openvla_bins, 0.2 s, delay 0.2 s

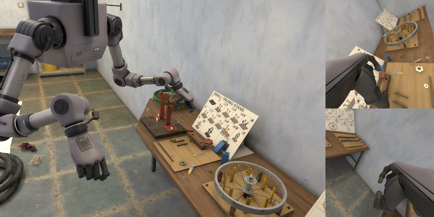R -202 203 737, -6 90 43, 68 35 -64, 10, tips 15 28 108, 22 64 110, 5 43 74, -11 40 66, -27 38 60. L 127 15 1435, -6 90 43, -93 -20 31, 35, tips 15 -10 116, 24 -77 111, 5 -44 74, -11 -40 66, -27 -37 59. Base. Camera 871, 6 -90 -42

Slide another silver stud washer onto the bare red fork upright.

128 128 128 128 128 128 28 128 128 128 128 128 128 128 128 128 128 128 128 128 128 128 121 156 128 127 146 136 41 128 123 128 128 129 128 128 128 128 128 128 128 128 128 128 128 128 128
